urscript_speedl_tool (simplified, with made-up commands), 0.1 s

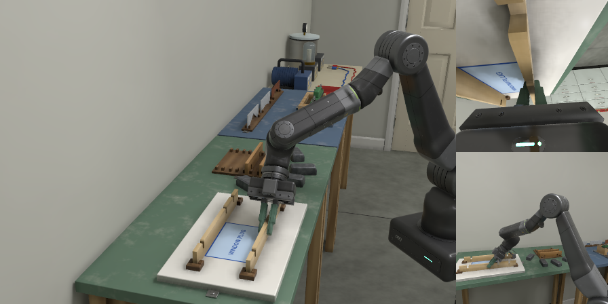R 95 629 1145, -19 75 -63, 96 0 -28, 9. Base. Camera 673, 0 35 94, 100 -1 0

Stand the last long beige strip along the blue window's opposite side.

speedl(in_tool([0.000, 0.000, 0.000, 0.00, 0.00, 0.00]), a=5)
rq_move(189)
set_base([0.000, 0.000, 0.00])
